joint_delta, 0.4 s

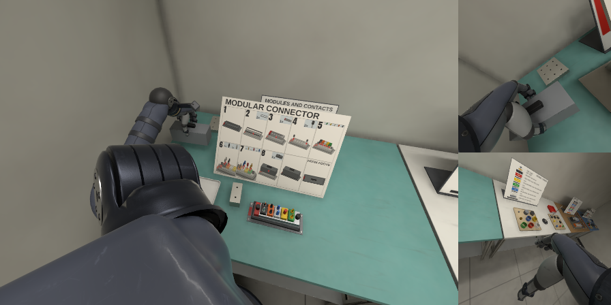R joints 19 123 -17 133 93 -42 42, 408 -363 337, 0 0 -100, 100 0 0, 96, tips 15 -12 123, 21 106 124, 4 106 125, -13 107 122, -28 104 102. L joints -26 35 61 101 42 -76 7, 270 677 102, 2 -6 -100, -70 -71 3, 53, tips 15 -12 125, 23 -80 126, 6 -80 125, -10 -42 57, -21 -41 52. Torso joints 738. Base. Head 59 49. Camera 91 68 646, 34 56 -75, 85 -52 0

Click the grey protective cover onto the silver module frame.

R501500499500500500500500 L441461650621703374403485t504452485i498526495m499524493r499500500l501501500 B500500500
